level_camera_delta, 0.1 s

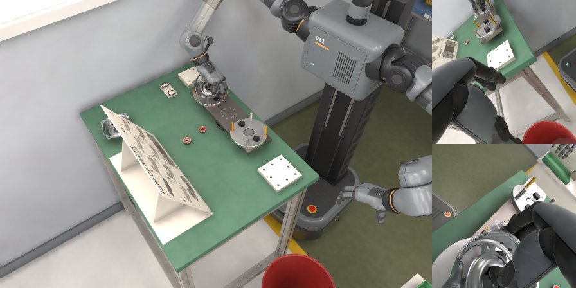R -25 1031 1095, 0 100 1, 70 1 -71, 33, tips 16 22 123, 26 71 125, 6 72 125, -13 42 57. L 407 982 536, 0 100 0, 68 0 -73, 96, tips 17 13 122, 29 -106 123, 6 -107 125, -18 -107 121. Base. Camera 1124, -2 78 62, 100 3 0

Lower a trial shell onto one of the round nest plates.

R500502501498500497485t504527493i499487496m500485494r500500500 L498500500500500500500
